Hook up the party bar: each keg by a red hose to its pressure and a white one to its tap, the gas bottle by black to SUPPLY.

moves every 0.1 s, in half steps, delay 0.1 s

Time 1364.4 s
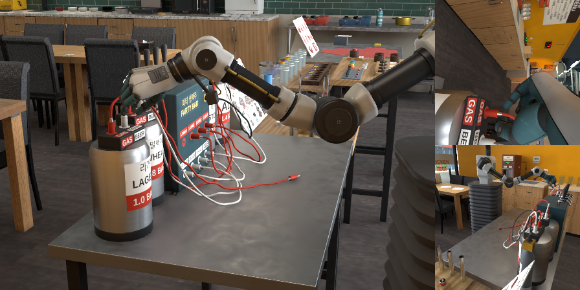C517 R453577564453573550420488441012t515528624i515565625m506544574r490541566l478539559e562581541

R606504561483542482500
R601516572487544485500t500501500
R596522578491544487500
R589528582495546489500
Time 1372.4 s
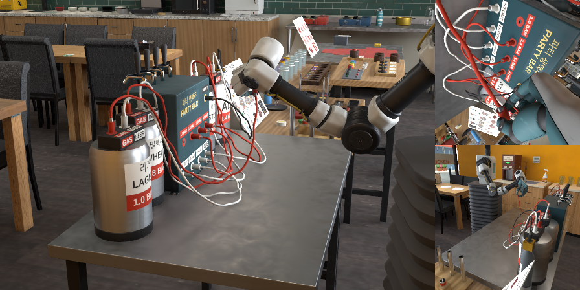C517 R525584650536537586412544518003t515534624i516560625m507545563r490543556l478542551e588597587

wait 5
R503496498
hold
hold
hold
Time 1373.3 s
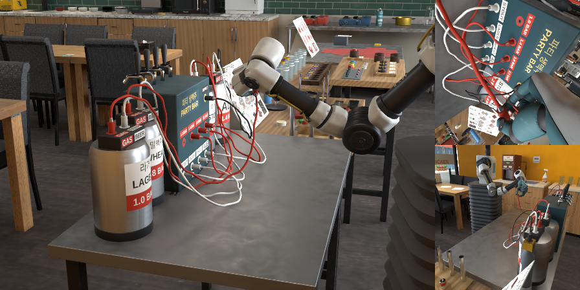C517 R525584649536537586412544518003t515534624i516560625m507545563r490543556l478542551e589597588

B503500499
B510499496
B518498492
B520498492
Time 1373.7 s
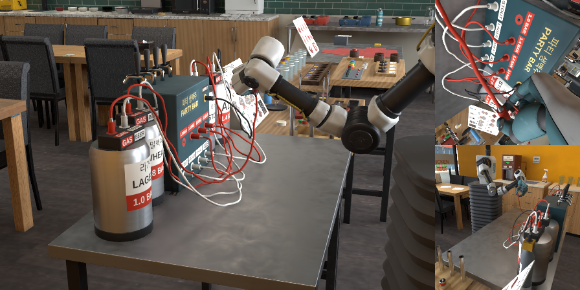C517 R524583651537537585412543520003t515534624i516560625m507545563r490543556l478542551e586597589

B514499495
hold
hold
hold
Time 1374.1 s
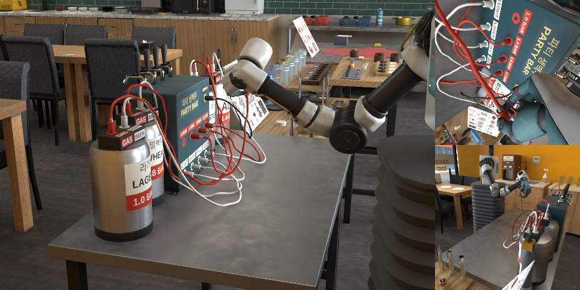C517 R520584653538536585412544520003t515534624i516560625m507545563r490543556l478542551e584597590

hold
hold
hold
hold
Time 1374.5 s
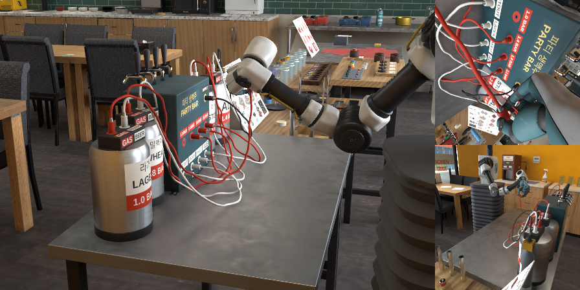C517 R521584653538537585412544520003t515534624i516560625m507545563r490543556l478542551e583597590

hold
hold
hold
hold
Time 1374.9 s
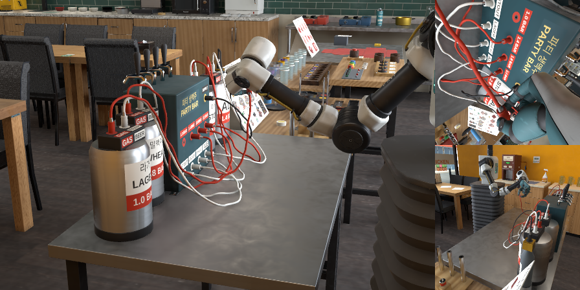C517 R521584653538537585412544520003t515534624i516560625m507545563r490543556l478542551e583597590

hold
hold
hold
hold
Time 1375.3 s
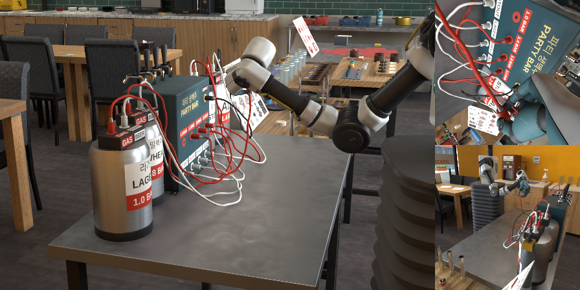C517 R521584653538536585412544520003t515534624i516560625m507545563r490543556l478542551e583597590

R489500491498492497500
R472508483497482492500
R453520474494472484500
R442532467493462478500
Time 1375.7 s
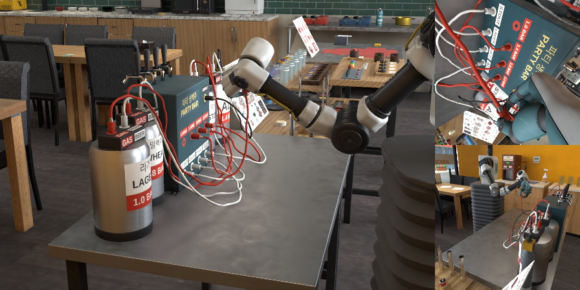C517 R514587650530536588414549509003t515534624i516560625m507545563r490543556l478542551e581597587

R435544464493456476500i501491497
R438556465493456476500t501510497i502489496
R443564466493454476500t501512497i502487496
R446568466494454473500t501514496i502486495
